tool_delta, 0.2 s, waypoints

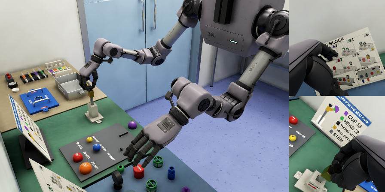R -287 629 1153, 0 100 0, -80 0 -60, 17, tips 11 32 123, 22 63 125, 5 65 125, -11 41 61, -27 37 56. L -11 533 577, -40 92 2, 68 28 67, 96, tips 15 12 123, 26 -105 124, 5 -106 125, -16 -106 122, -40 -102 103. Base. Camera 819, -1 51 86, 100 1 0

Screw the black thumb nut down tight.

R499501500500500556485t511543476i498476490m500475487r500501497l500500498 L500500500 B500500500
